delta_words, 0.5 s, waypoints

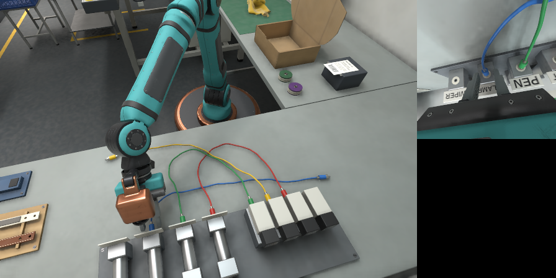R -163 568 159, 17 73 -66, 97 0 25, 30. Camera 625, -2 80 60, 100 3 0

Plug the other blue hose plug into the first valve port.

R right 90 up 43 away 42 ccw 17
